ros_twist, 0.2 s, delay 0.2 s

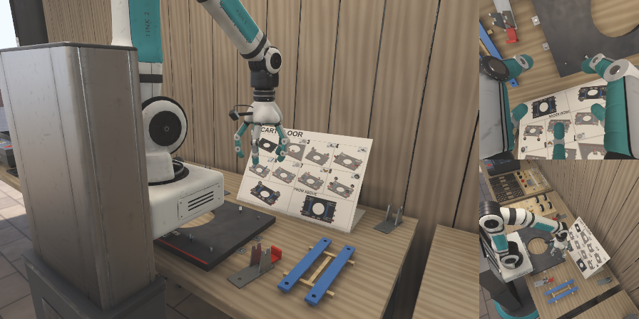R 391 -58 241, 1 0 -100, 96 29 1, 106, tips 0 -66 147, 57 -19 147, 35 48 147, -34 47 147, -55 -18 146. Base. Camera -315 -508 464, 77 58 -28, 60 -80 1

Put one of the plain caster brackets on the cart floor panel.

twist: {linear: {x: 0.034, y: -0.283, z: 0.011}, angular: {x: -0.01, y: 0.02, z: 0.65}}
gripper: {position: 0.074}
thumb: {thumb_x: 0.000, thumb_y: 0.027, thumb_z: 0.000}
index: {index_x: -0.031, index_y: 0.009, index_z: 0.000}
middle: {middle_x: -0.020, middle_y: -0.031, middle_z: 0.000}
ring: {ring_x: 0.020, ring_y: -0.029, ring_z: 0.000}
little: {little_x: 0.032, little_y: 0.008, little_z: 0.000}
cmd_vel: {linear: {x: 0.000, y: 0.000}, angular: {z: 0.00}}
